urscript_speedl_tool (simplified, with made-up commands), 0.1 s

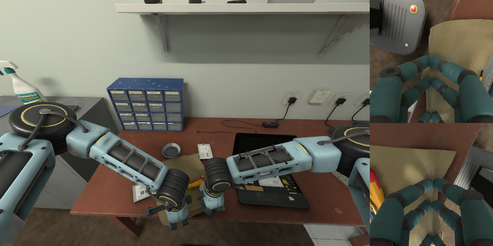R 89 543 179, 0 100 1, 28 1 -96, 0, tips 19 -4 132, 19 9 132, -19 8 132, -19 -7 132. L -27 544 144, 0 100 0, -28 0 96, 0, tips 19 4 131, 19 -7 131, -19 -7 131, -19 7 132. Base. Camera 580, 0 63 77, 100 0 0

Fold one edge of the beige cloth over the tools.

right: speedl(in_tool([0.003, -0.119, -0.074, 0.00, 0.00, 0.00]), a=5)
right: rq_move(255)
right: set_thumb([0.000, 0.000, 0.000])
right: set_index([0.000, 0.000, 0.000])
right: set_middle([0.000, 0.000, 0.000])
right: set_ring([0.000, 0.000, 0.000])
left: speedl(in_tool([-0.001, 0.115, -0.078, 0.00, 0.00, 0.00]), a=5)
left: rq_move(255)
left: set_thumb([0.000, 0.000, 0.000])
left: set_index([0.000, 0.000, 0.000])
left: set_middle([0.000, 0.000, 0.000])
left: set_ring([0.000, 0.000, 0.000])
set_base([0.000, 0.000, 0.00])
